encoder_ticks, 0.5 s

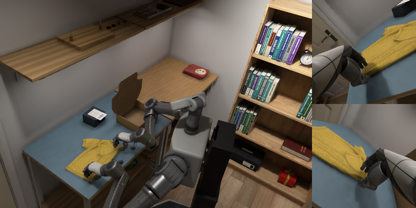R joints 50 42 -88 141 2 -112 108, 481 -105 823, 23 -4 -97, 96 -16 24, 31, tips 15 27 134, 25 74 135, 6 74 135, -12 75 131. L joints 35 55 -67 138 2 -79 80, 524 155 822, 23 -4 -97, -96 16 -24, 32, tips 15 -27 134, 25 -74 135, 7 -75 135, -11 -75 131. Torso joints 647. Base. Camera -13 1072 2161, 19 -78 -60, -95 -31 10
2622,2524,1051,3650,2067,771,3272,31,15,27,134,25,74,135,6,74,135,-12,75,131,2443,2679,1285,3621,2068,1146,2954,32,15,-27,134,25,-74,135,7,-75,135,-11,-75,131,647,0,0,2048

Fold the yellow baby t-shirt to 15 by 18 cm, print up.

2664,2548,1164,3683,2246,768,3251,35,15,25,134,25,75,135,6,77,135,-12,76,131,2543,2693,1327,3642,2267,1090,2939,34,15,-25,134,25,-76,135,7,-75,135,-11,-76,131,646,0,0,2048
